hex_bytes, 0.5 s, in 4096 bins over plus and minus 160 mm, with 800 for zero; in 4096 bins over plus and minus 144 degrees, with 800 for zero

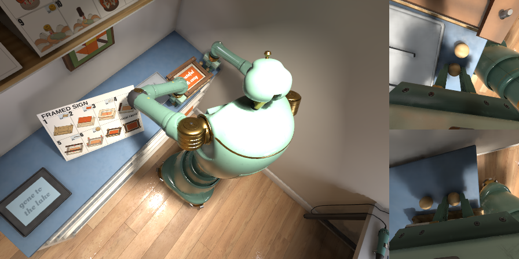R 397 1209 947, 0 100 -1, 78 -1 -62, 27. L 173 1211 654, 1 100 1, 78 0 -63, 27. Base. Camera 1986, 23 90 37, 97 -24 0

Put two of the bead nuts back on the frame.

7FA80A4B58038027CEFFF81C7EA48E8008027EAFFF800800800
